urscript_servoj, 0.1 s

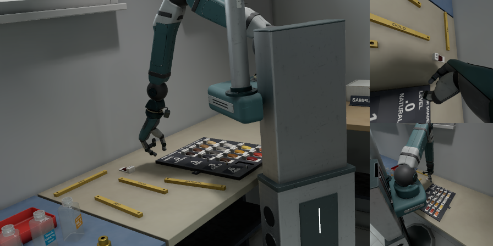R joints -45 49 114 0 -35, 381 317 60, 7 -42 -91, 24 89 -39, 13, tips 15 27 124, 15 67 125, 6 43 74. Torso joints 799. Base. Camera -1137 708 582, 92 -31 -26, -34 -93 -11
servoj([-0.7937, 0.8631, 1.9860, 0.0075, -0.6052])
rq_move(221)
set_thumb([0.015, 0.027, 0.124])
set_index([0.015, 0.067, 0.125])
set_middle([0.006, 0.043, 0.074])
set_torso([0.799])
set_base([0.000, 0.000, 0.0000])

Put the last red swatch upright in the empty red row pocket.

servoj([-0.8031, 0.8693, 2.0445, -0.2283, -0.2903])
set_thumb([0.015, 0.028, 0.124])
set_base([0.000, 0.000, 0.0003])
